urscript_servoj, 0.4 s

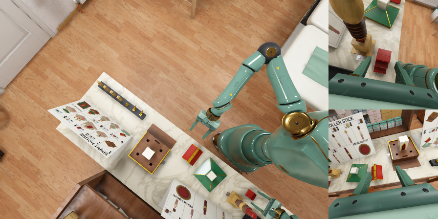R joints 62 119 -81 128 -98 20 -2, 356 -483 1120, 74 13 -66, 17 -99 0, 68. L joints 87 37 -127 115 53 -19 -154, 361 50 926, 11 -64 -76, -98 -17 0, 66. Torso joints 424. Base. Camera 513 -577 2166, -11 -11 -99, -71 70 0
servoj([1.0817, 2.0778, -1.4160, 2.2417, -1.7031, 0.3417, -0.0358]) # right
rq_move(98) # right
servoj([1.5122, 0.6530, -2.2183, 2.0035, 0.9294, -0.3384, -2.6934]) # left
rq_move(101) # left
set_torso([0.424])
set_base([0.000, 0.000, 0.0000])

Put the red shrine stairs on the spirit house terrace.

servoj([1.0819, 2.0779, -1.4162, 2.2417, -1.7020, 0.3415, -0.0367]) # right
servoj([1.4259, 0.6013, -2.2051, 1.9067, 0.8774, -0.3043, -2.7009]) # left
